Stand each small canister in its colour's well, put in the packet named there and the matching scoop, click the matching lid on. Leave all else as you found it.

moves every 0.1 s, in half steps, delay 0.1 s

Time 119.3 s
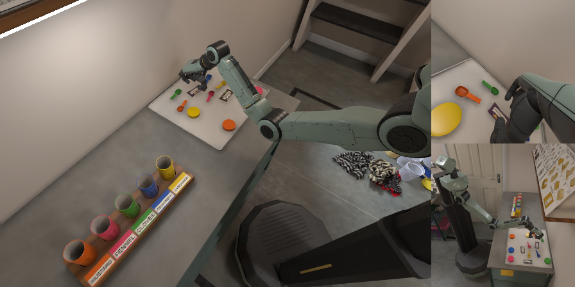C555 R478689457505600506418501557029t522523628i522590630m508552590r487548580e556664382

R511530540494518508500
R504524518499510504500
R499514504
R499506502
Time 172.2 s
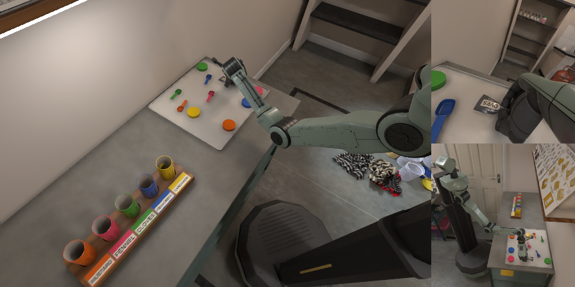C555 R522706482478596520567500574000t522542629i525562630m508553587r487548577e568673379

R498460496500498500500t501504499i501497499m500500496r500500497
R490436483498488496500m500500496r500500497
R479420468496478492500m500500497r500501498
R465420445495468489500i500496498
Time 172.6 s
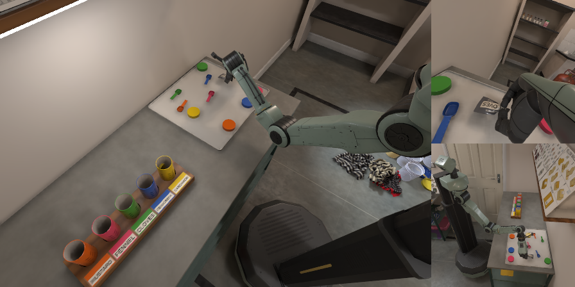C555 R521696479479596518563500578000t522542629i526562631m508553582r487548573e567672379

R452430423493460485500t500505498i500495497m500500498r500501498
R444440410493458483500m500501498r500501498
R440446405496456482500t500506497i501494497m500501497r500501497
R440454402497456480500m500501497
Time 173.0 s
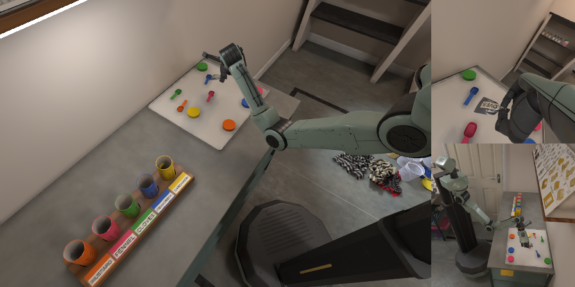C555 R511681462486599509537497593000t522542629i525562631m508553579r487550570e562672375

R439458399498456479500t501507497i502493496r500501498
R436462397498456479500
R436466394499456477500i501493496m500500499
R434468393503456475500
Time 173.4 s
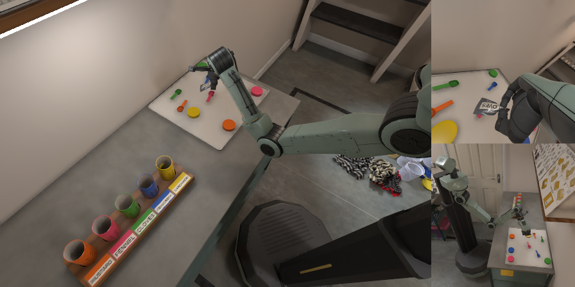C555 R498672439499600506504494600000t522542629i527561631m508554577r487551568e555672367

R434470393503458475500t501507497r500501499
R435472392506458475500
R435474392508458476500
R436476390509458474500
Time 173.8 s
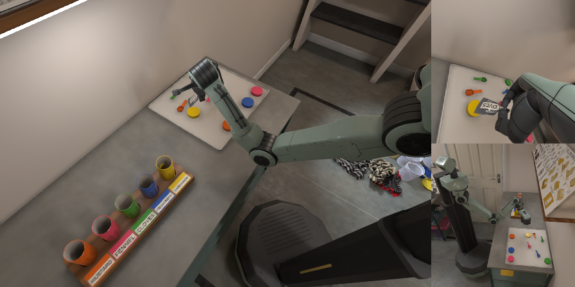C555 R484665416516598514470492595000t523542629i525562631m508554576r487552567e546671357

R436478390510458473500
R436478390512458474500t500506497i501495497
R438478391513458475500t500504498i501496497m500500501r500499501
R439480389513458475500m500499503r500499503
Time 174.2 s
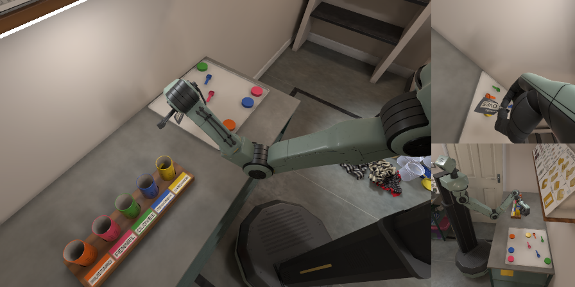C555 R470660392529591530440493580000t523542629i525562631m508554576r487552567e538667343

R439482389516458475500r500499503
R439484389518458476500i501496498m500499503
R440486388519456477500r500499501
R440486388521456478500t500505498i501495498
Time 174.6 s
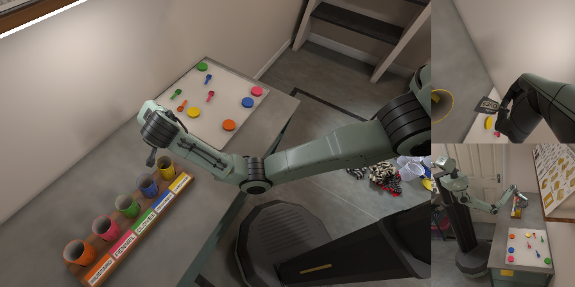C555 R457656368533579551417499555000t523542629i526562631m508553579r487551570e532663328

R442490389522456479500t500506498i501495497m500501499r500500499
R442494389521456481500t500506497i501494496m500501497
R445498389523454482500t500507497r500501498
R445504389525452483500i501493496m500500498
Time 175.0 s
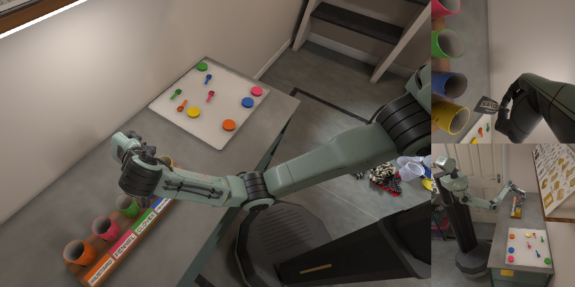C555 R443653344524563574403507525000t523542629i526562631m508554578r487551570e530659313

R445506391523454485500t500507497r500501498
R451508400521458488500m500500499
R456510414517464490500
R469508441511474495500
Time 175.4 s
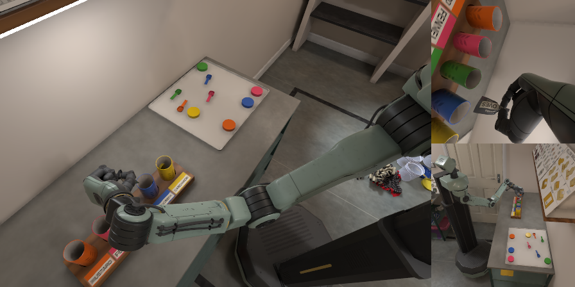C555 R432653324506548587401516497000t523542629i526562631m508554577r487552568e530656301

R480504466504486498500
R492504487
Rt500505498i500494497
Rt501504498i500496497m500500501r500499501
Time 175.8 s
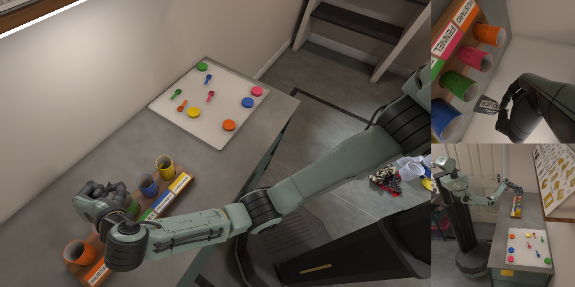C555 R427654314496543590403520486000t522542629i526562631m508554576r487552567e530654297

Rm500500502r500499502
Rm500500503r500499503
Rm500500503r500499503
hold
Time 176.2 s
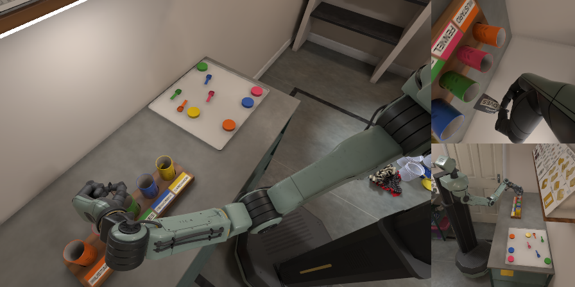C555 R427654314496544590403520486000t522542629i526562631m508553579r487551570e530654297

hold
hold
Rm500499501
hold
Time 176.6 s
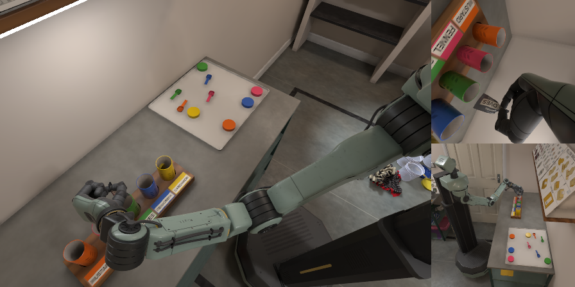C555 R427654314496544590403520486000t523542629i526562630m508553580r487550571e530654297

hold
hold
hold
hold
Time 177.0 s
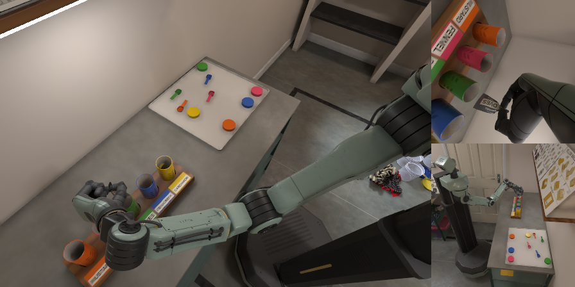C555 R427654314496544590403520486000t523542629i526562630m508553581r487550571e530654297

hold
hold
hold
hold
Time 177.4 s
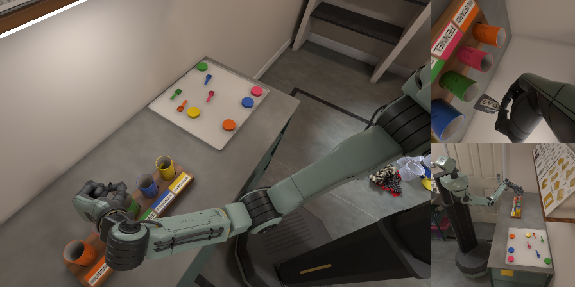C555 R427654314496544590403520486000t523542629i526562630m508553581r487550571e530654297

hold
hold
hold
hold
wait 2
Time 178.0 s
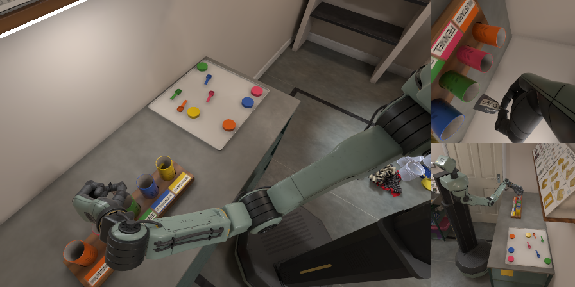C555 R427654314496544590403520486000t523542629i526562630m508553581r487550571e530654297

hold
hold
hold
hold
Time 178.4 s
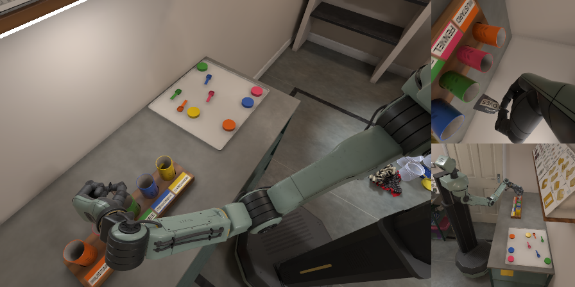C555 R427654314496544590403520486000t523542629i526562630m508553581r487550571e530654297

hold
hold
R496508499507498493500
R493518500512496487500
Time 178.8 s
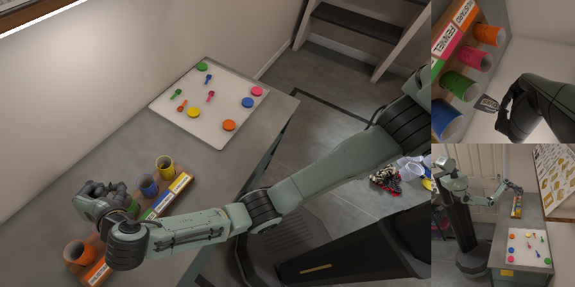C555 R427655314496543590403521486000t523542629i526562630m508553581r487550571e530654297

R491528499515496483500
R491532499513498485500
R493528500507498490500
R491520499
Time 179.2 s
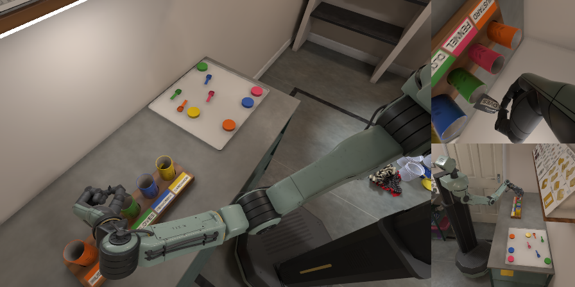C555 R425660314499534594407533487000t523542629i526562631m508553581r487550571e529652296

R487512498
R484506498500500503500
R491504499499500509500
R501508498497498518500
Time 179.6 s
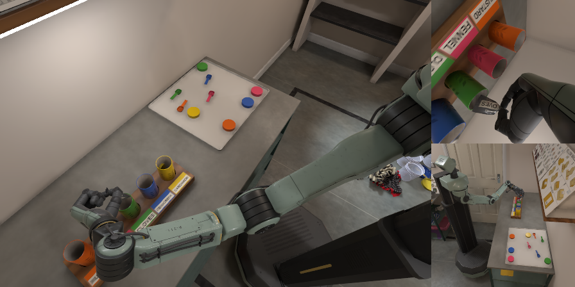C555 R422663314499533594406532487000t523542629i526562631m508553581r487550571e527649296

R513512502496498526500
R522518504495500531500
R526526502497500532500t500505498i501495498m500501499
R526532502498500530500m500501498r500501499
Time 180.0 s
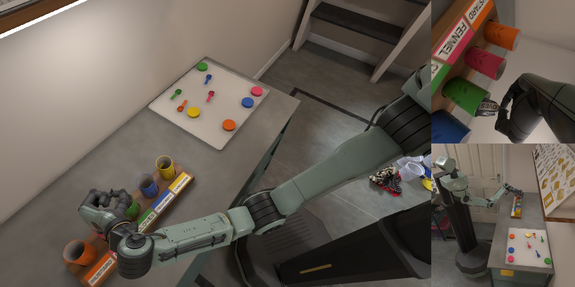C555 R425666314491536593402512486000t523542629i526562631m508553581r487550571e534659298

R520528502498500520500t500506498i501494497m500501497r500501498
R512520501499500509500t500507497i500493496m500500497r500501497
hold
R500502500502500501500t500506497i501495497m500500498
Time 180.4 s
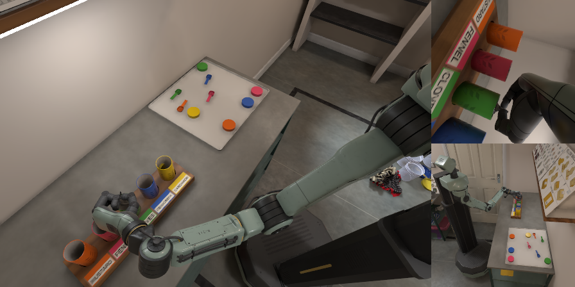C555 R428672314486536592401499485000t523542629i525562631m508554577r487551569e542668300

R500500500t500505497
Rt500504498i501496498m500500501r500500501
Rm500500503r500499502
Rm500500504r500499503
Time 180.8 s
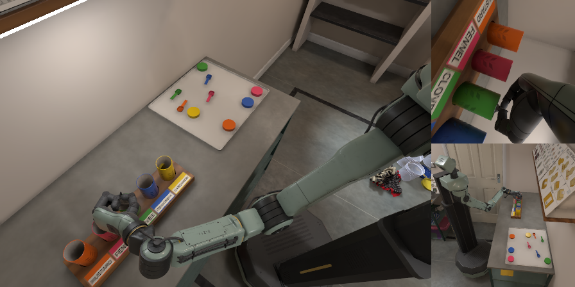C555 R428672314486535592401499485000t523542629i526562631m508553577r487551569e543669300

hold
hold
hold
Rt499502499i500499499m500499502r500500501
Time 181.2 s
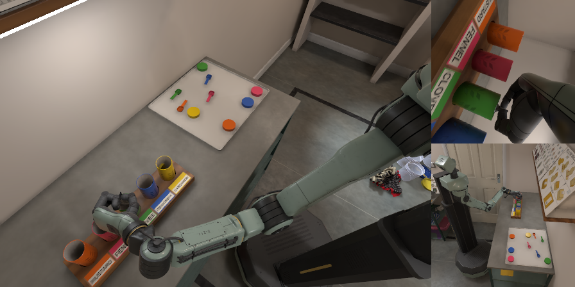C555 R428672314486535592401499485000t523542629i526562631m508554580r487550571e543669300

Rt499495499i498510500m500500503r500499504
Rt499488501i497520500m500498505r500499506
Rt499487500i497521500m500499505r500499506
Rt500490500i498515500m500499505r500499505
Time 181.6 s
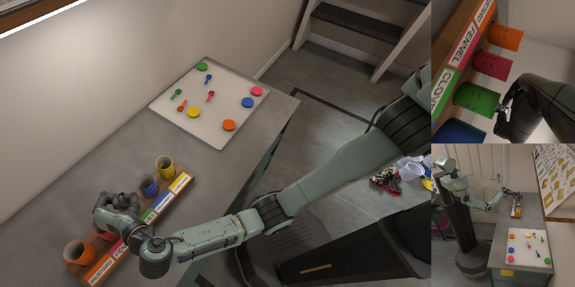C555 R428672314486535592401499485012t522533630i523576631m508552584r487549576e543669300

Rt500496499i499506500m500501504
Ri500501500
hold
hold
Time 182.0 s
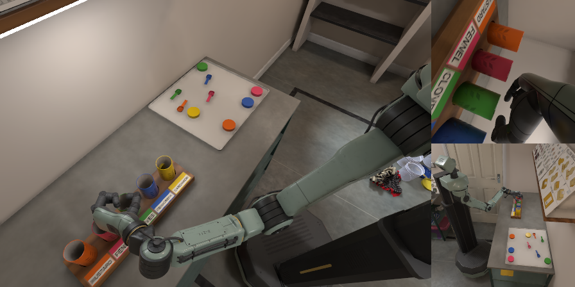C555 R428672314486535592401499485023t522527629i522586631m508553589r487548580e543669300

hold
hold
hold
R500486503t500502500i500497500
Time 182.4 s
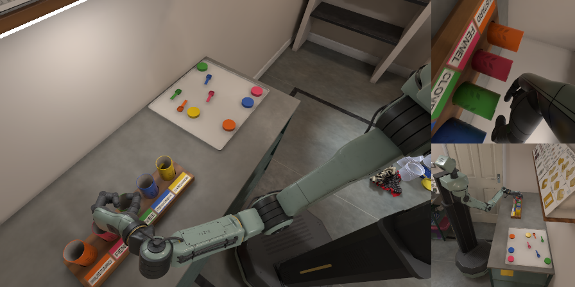C555 R428672314486535592401499485023t522527629i522586631m508553589r487548580e543669300

R503472510497502500500t500505500i501495500
R510458537488504499500i501495500
R518452567480508498500i501495500
R525460595471512496500t500502500
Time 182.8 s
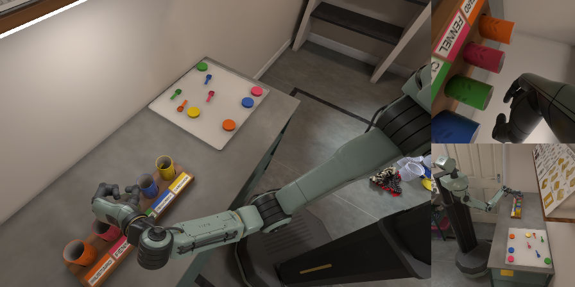C555 R430665320488541590401499487016t522532629i523580631m508553589r487548580e542668301

R530472613466514495500
R533486622464514496500t500499500
R533496625462514497500t500500499i500497499m500500499r500500499
R533502625463514500500t500500499i499500500m500500501r500500499
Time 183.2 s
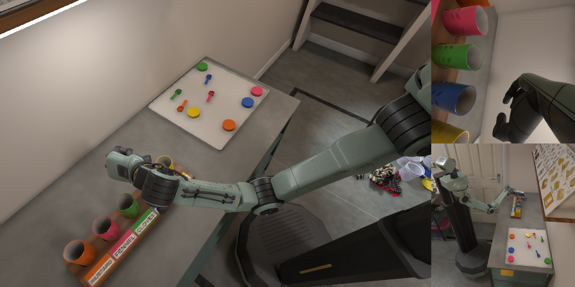C555 R437661344497564577400499497013t522533629i524578631m508553589r487548580e539669313

R534508623463516500500
R533512622463516500500t500502500i500502500m500500501r500500501
R533514622462514502500t500502501r500500501
R534518623462514505500
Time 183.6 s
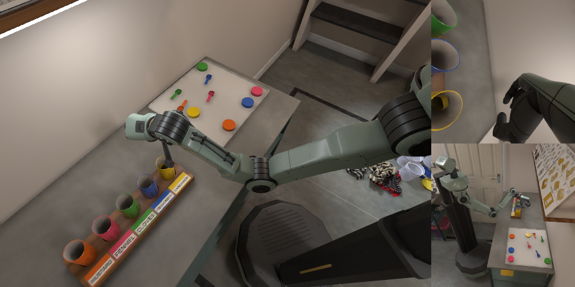C555 R444664371504583556400500508012t522534628i523578631m508553590r487548580e538669331

R536520625462514505500
R534522623462514505500
R534524623464514506500
R535528622464514509500
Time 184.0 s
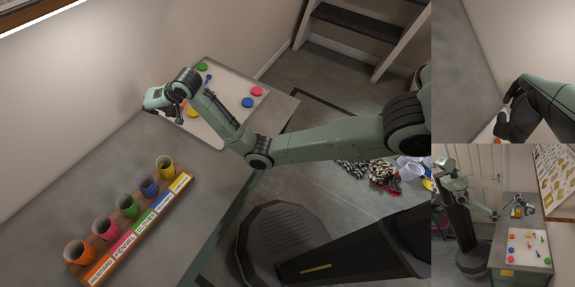C555 R452670397506596529402500519011t522535629i523578630m508553590r487548580e541668352

R537532620464514509500
R535538619463516510500
R534544616465516511500
R535552612466514513500
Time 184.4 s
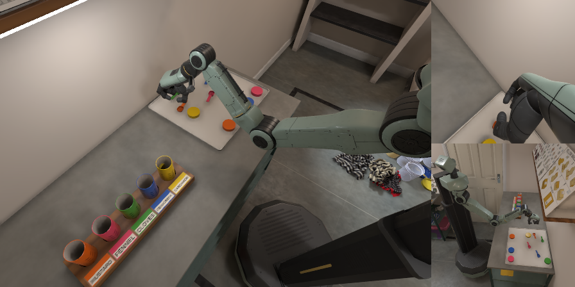C555 R460678422501600500405501530011t522535629i523578630m508553590r487548580e547664371

R533558605468514514500
R527562586472512512500
R519558563479510509500
R510546534488506506500
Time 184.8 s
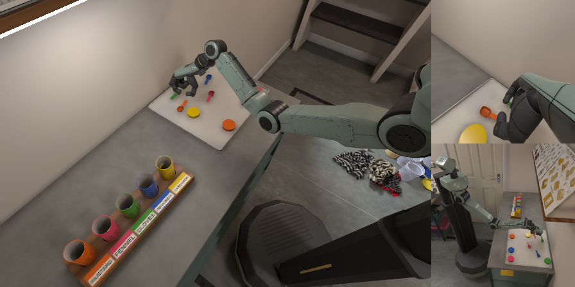C555 R466690442492597476408502538011t522535629i523578630m508553590r487548580e555659386

R503532512496504505500
R499518502500502503500
hold
hold
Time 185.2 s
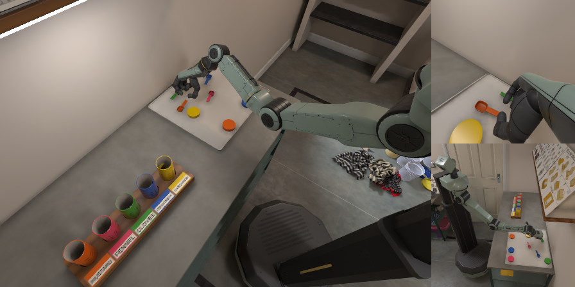C555 R467696445489595472409501540011t522535629i523578630m508553590r487548580e557658388

hold
hold
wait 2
R498500499
hold
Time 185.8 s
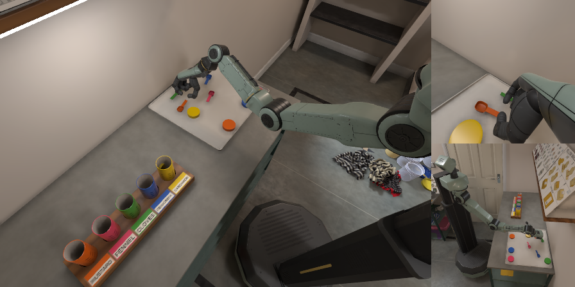C555 R467696445489596473409501540011t522535629i523578630m508553590r487548580e557659388

hold
hold
R501514498
R501528498
R501540498
